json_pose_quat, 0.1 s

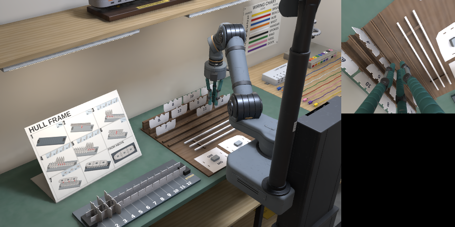R 577 -213 104, 0 0 -100, -99 -14 0, 18. Base. Camera -616 1095 1125, 64 -56 -53, -65 -76 1
{"arm": {"position": [0.577, -0.213, 0.104], "rotation": [0.002, 0.756, -0.654, 0.000], "gripper": 0.018}, "base": [0.000, 0.000, 0.000]}

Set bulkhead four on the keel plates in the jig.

{"arm": {"position": [0.598, -0.262, 0.104], "rotation": [0.000, 0.724, -0.689, 0.004]}}
